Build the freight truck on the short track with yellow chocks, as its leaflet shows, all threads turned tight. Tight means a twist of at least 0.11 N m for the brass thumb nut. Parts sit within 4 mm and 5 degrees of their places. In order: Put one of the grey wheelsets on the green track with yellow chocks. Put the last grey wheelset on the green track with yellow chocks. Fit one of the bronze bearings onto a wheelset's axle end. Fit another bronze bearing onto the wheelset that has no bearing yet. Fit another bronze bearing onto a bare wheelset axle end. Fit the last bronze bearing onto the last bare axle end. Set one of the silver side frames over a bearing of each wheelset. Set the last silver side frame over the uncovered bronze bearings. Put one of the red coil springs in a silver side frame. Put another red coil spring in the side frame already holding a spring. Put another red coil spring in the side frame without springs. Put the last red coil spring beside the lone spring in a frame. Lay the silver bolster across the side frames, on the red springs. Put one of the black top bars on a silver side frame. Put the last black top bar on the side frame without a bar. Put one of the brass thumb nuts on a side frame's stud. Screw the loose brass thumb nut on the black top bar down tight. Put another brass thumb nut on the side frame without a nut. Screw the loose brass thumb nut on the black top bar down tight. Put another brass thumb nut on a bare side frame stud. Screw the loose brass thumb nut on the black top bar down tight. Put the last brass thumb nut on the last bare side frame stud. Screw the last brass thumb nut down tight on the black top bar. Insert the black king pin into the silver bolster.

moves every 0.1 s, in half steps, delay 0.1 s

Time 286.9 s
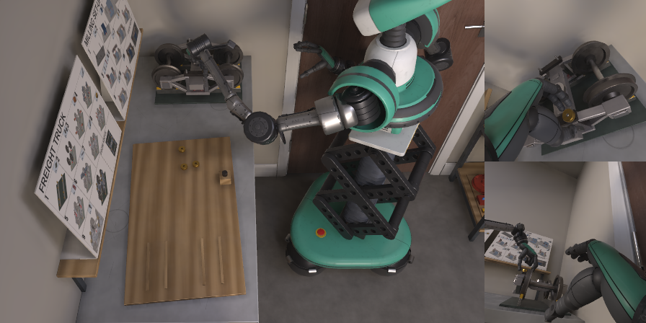C552 R549802602404515475480404522096t515488623i521606624m504606625r487607622l472604602e681800608 L463789577501600500515500401032t514477624i524430625m506430625r490459561l478461555e510769489

L501460498r500500504l500500503
L500458500
L500468500l501500501
L500482500
L500494500
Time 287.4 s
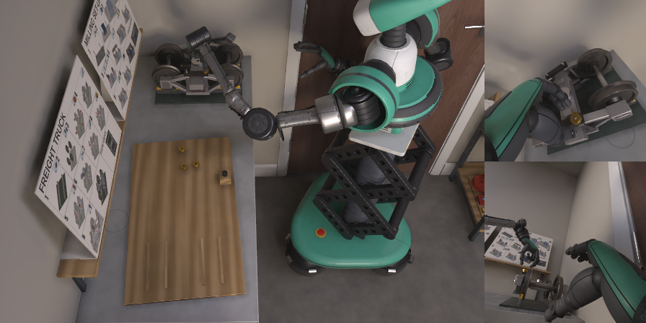C552 R549802602404514475480404522096t515488623i521606624m504606625r487607622l472604602e681800608 L463781577501600500515500401032t515477624i523430625m506430625r490460566l479461559e509765491

hold
hold
B502502498
B509506493
B518511486
B527516480
